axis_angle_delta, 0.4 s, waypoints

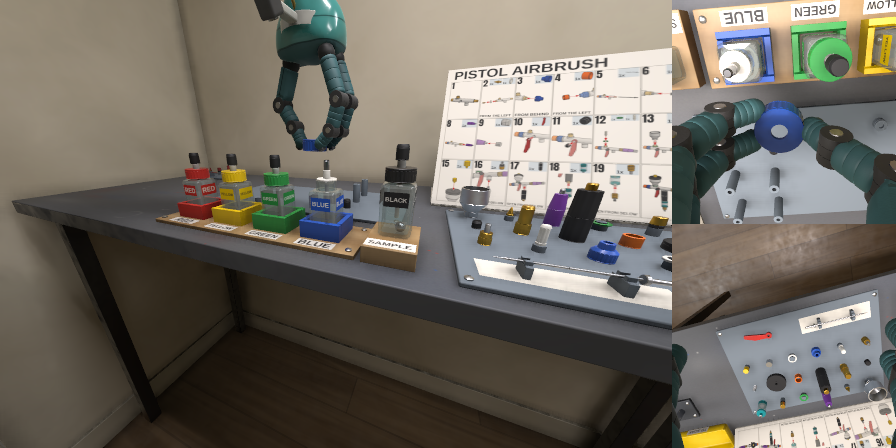R 352 -119 260, 0 0 -100, 0 100 0, 126, tips 0 -75 146, 12 74 147, -12 74 147. L 418 261 126, 0 1 -100, -8 100 1, 23, tips 0 19 145, 12 -20 147, -12 -21 146. Base. Head 34 20. Camera 169 53 121, 77 53 -35, 56 -83 0

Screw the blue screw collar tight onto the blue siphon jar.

right position: 0.0 0.0 0.0
left position: -2.6 -4.0 0.2; rotation: -0.05 0.11 0.99 4.0; gripper: 0.8; thumb: 0.0 -2.1 -0.9; index: 0.0 1.7 -0.6; middle: 0.0 1.5 -0.5
base: 0.0 0.0 0.0
